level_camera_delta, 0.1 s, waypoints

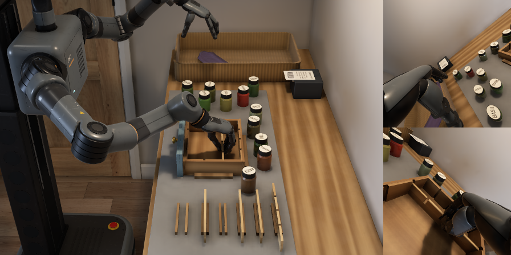R 82 986 1394, 11 99 2, 98 -11 16, 0, tips 17 39 123, 24 57 124, 6 54 124, -13 51 120. L 16 778 1832, 0 100 0, -100 0 5, 96, tips 17 13 122, 29 -106 123, 6 -107 125, -18 -107 121. Camera 1034, -1 55 84, 100 2 0

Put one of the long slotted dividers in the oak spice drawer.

R500502500500500500500t502518493i499488495m500496498r500497499 L500500500
